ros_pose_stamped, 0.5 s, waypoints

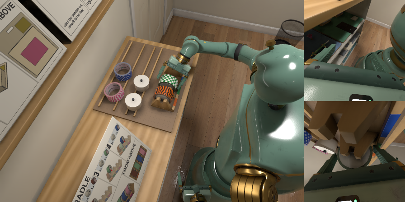R 463 -215 928, 28 64 -71, -92 -3 -39, 110. L 218 160 796, 34 -81 -47, -93 -37 -4, 110. Camera 306 414 1823, 19 -47 -86, -94 -35 -1
right_pose: {position: {x: 0.4626, y: -0.2145, z: 0.9283}, orientation: {x: -0.712, y: 0.592, z: 0.104, w: 0.364}}
right_gripper: {position: 0.1097}
left_pose: {position: {x: 0.2176, y: 0.1598, z: 0.7959}, orientation: {x: 0.704, y: -0.490, z: 0.435, w: 0.273}}
left_gripper: {position: 0.1100}

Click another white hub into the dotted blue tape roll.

right_pose: {position: {x: 0.4419, y: -0.2369, z: 1.0321}, orientation: {x: -0.806, y: 0.476, z: 0.028, w: 0.351}}
right_gripper: {position: 0.1100}
left_pose: {position: {x: 0.2175, y: 0.1598, z: 0.7960}, orientation: {x: 0.704, y: -0.491, z: 0.435, w: 0.273}}
